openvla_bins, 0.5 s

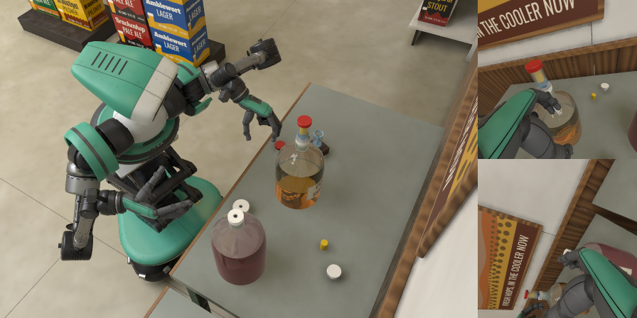R -170 73 1066, 77 -60 20, 63 75 -20, 96, tips 15 -12 123, 21 106 124, 4 106 125, -13 107 122, -28 104 102. L 69 -69 1256, 7 86 51, -99 -2 16, 62, tips 15 -9 124, 24 -85 125, 6 -86 125, -10 -40 66, -22 -39 60. Base. Camera 1252, -5 -61 -79

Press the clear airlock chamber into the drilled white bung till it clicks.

128 128 128 128 128 128 255 128 128 128 128 128 128 128 128 128 128 128 128 128 128 128 184 88 195 116 105 101 165 128 128 128 128 128 128 128 128 128 128 128 128 128 128 128 128 128 128
